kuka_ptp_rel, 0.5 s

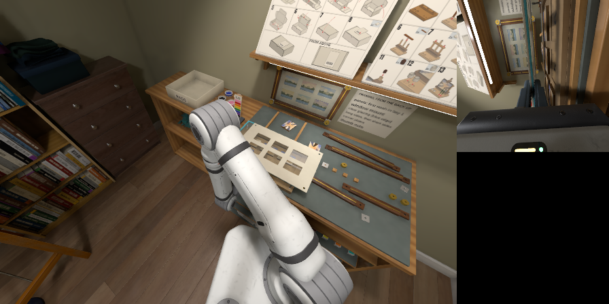R joints -55 57 135 -107 94 101, 456 193 892, 95 -30 1, 1 0 -100, 6. Torso joints 501. Base. Camera -4 173 1526, 59 19 -78, 30 -95 0

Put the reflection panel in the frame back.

PTP_REL {A1 -0.40, A2 1.62, A3 -0.94, A4 0.57, A5 0.75, A6 0.30}
GRIP(0.3)
